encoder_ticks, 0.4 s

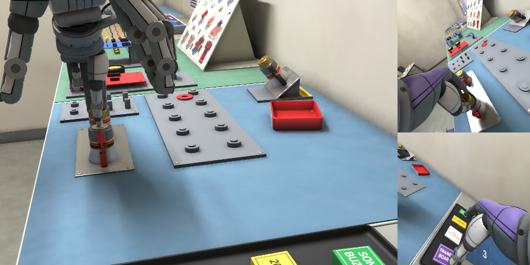R joints 44 118 17 118 107 -67 35, 450 -316 210, 0 0 -100, 100 0 0, 96, tips 15 -12 123, 21 106 124, 4 106 125, -13 107 122. L joints 157 6 -109 95 115 -111 170, 455 34 83, 0 0 -100, 3 -100 0, 20, tips 14 -29 124, 24 -64 125, 6 -64 124, -10 -43 56. Torso joints 277. Base. Camera 457 -708 302, 20 92 -34, 97 -22 -4
2554,3394,2245,3386,3265,1284,2449,96,15,-12,123,21,106,124,4,106,125,-13,107,122,3830,2122,806,3127,3355,785,3986,20,14,-29,124,24,-64,125,6,-64,124,-10,-43,56,277,0,0,2048

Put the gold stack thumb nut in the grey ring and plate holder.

2555,3394,2245,3386,3266,1284,2449,96,15,-12,123,21,106,124,4,106,125,-13,107,122,3849,2151,826,3141,3248,793,3784,5,16,-47,119,22,-55,122,6,-57,121,-10,-43,56,277,0,0,2048
